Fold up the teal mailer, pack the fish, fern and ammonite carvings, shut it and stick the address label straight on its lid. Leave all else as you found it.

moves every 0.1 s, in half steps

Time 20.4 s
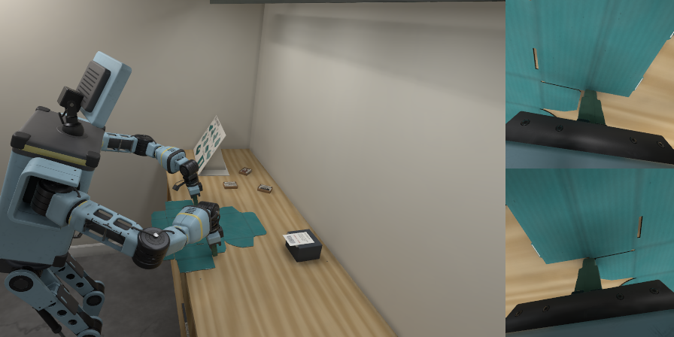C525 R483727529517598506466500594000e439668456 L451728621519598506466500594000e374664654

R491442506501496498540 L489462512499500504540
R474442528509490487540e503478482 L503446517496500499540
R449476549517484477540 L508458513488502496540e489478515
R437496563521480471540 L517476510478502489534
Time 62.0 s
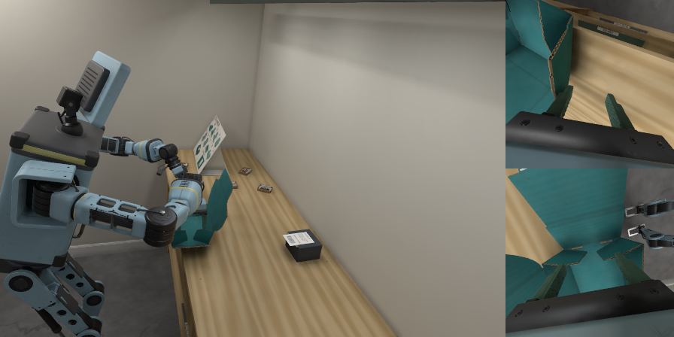C525 R456708543502600500403502475090e443655466 L440707621550583476477540589060e342675666

L520462453526496499500
L521470448524496498500
L521476444522498497500
R501520498499500504488 L522482447521498495500
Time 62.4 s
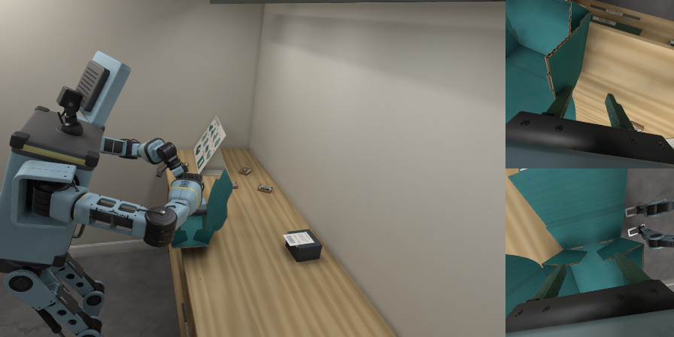C525 R456708543502600500403502475090e443655466 L444700609552585492476524594060e356676661

R500524497 L515490466
R498526496499500504472 L507498488504500501500
R498528496
R500528497499500504477 L502502501500500500500
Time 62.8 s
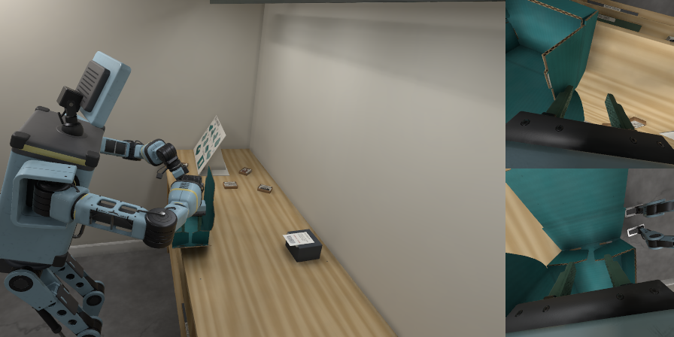C525 R455711543501600500403501475047e443656466 L445699607553585495475521595060e361676657

R500528497498500506500
R501526498498500506492 L502502494e502496501
R501524498 L510506470e519500487
L517512446e537510470
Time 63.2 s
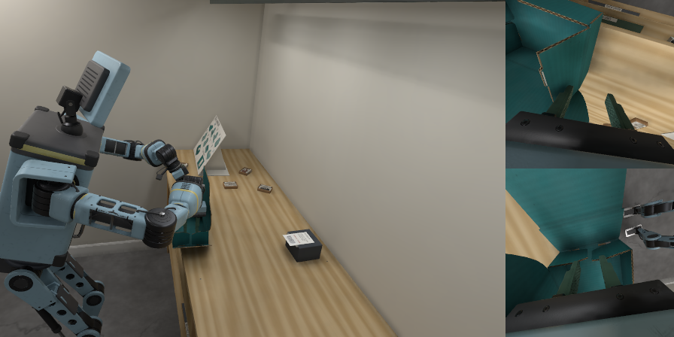C525 R455711543499600500403499475036e443656466 L445700604553585496475521595060e362676657

L520524435
L519536440
L516552452
L510566470
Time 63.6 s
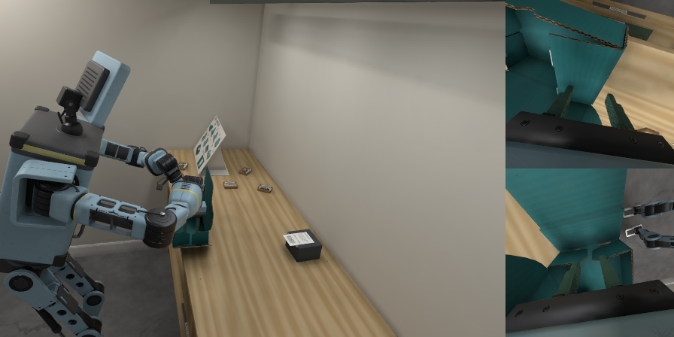C525 R455711543499600500403499475036e443656467 L448706593553585496475520595060e369680649

L504574491
L501572508502502501497
L516554512522500504500
L533532509542498504490
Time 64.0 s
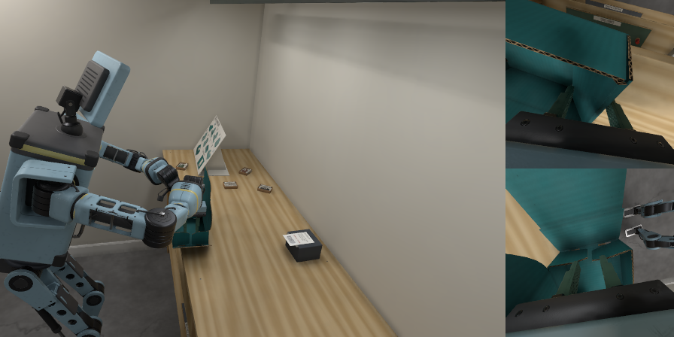C525 R455711543499600500403499475037e443656466 L451720592552585504475511596050e368685646

L529520504535500503500e545490469
L511522505513500502494e514496491
L501518508
L501512508500500500490
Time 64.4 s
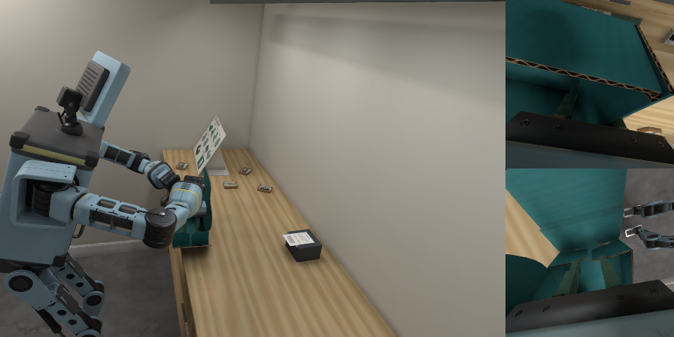C525 R455711543499600500403499474037e443656466 L453723594552585513475500597037e373685642

L499504512502500501488
L500498510500500500490
L499496512499500502490
L500496510500500500490
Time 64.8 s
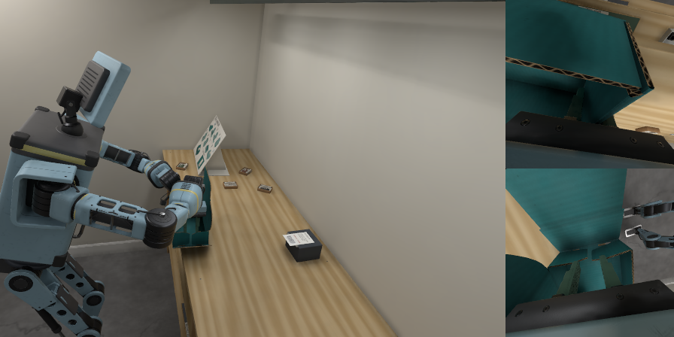C525 R455711543499600500403499474037e443656466 L452723596551585513475500597016e372684644

L501496508500500500479
L502498501
hold
hold
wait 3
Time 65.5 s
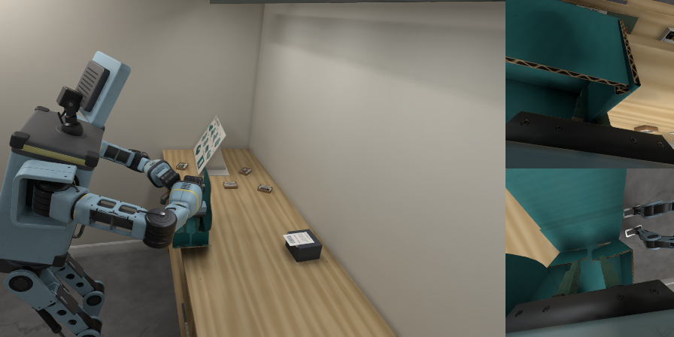C525 R455711543499600500403499474037e443656466 L452723597551585514475499597009e371684644

R496484499
R492446494500502503490
R495430484508514503500
R497444470512528507500
